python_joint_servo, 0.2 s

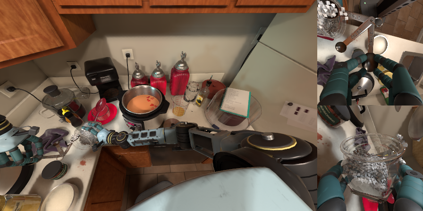R joints 39 4 -80 69 -43 -15 109, 522 201 119, 61 75 -24, 43 -6 90, 104, tips 18 -59 132, 19 61 131, -19 58 132, -19 -57 131. L joints 92 65 -94 97 -83 104 -158, 425 353 253, -29 5 -95, -94 17 30, 13, tips 19 14 131, 19 -15 131, -19 -16 131, -19 15 131. Torso joints 892. Base. Head -25 49. Camera 128 -29 678, 59 -28 -76, -42 -91 0
right.servo_j([0.688, 0.071, -1.394, 1.212, -0.754, -0.262, 1.908])
right.gripper.move(0.104)
right.move_thumb(0.018, -0.059, 0.132)
right.move_index(0.019, 0.061, 0.131)
right.move_middle(-0.019, 0.058, 0.132)
right.move_ring(-0.019, -0.057, 0.131)
left.servo_j([1.614, 1.143, -1.634, 1.691, -1.443, 1.821, -2.758])
left.gripper.move(0.013)
left.move_thumb(0.019, 0.014, 0.131)
left.move_index(0.019, -0.015, 0.131)
left.move_middle(-0.019, -0.016, 0.131)
left.move_ring(-0.019, 0.015, 0.131)
torso.move(0.892)
base.move(0.000, 0.000, 0.000)
head.move(-0.433, 0.859)

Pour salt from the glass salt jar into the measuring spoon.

right.servo_j([0.509, 0.063, -1.224, 1.253, -1.043, -0.227, 1.963])
right.gripper.move(0.089)
right.move_thumb(0.018, -0.033, 0.136)
right.move_index(0.019, 0.009, 0.128)
right.move_middle(-0.019, 0.009, 0.128)
right.move_ring(-0.019, -0.008, 0.127)
left.servo_j([1.611, 1.167, -1.637, 1.732, -1.436, 1.841, -2.738])
left.gripper.move(0.000)
left.move_thumb(0.018, 0.003, 0.126)
left.move_index(0.019, 0.003, 0.123)
left.move_middle(-0.019, 0.003, 0.123)
left.move_ring(-0.019, -0.003, 0.123)
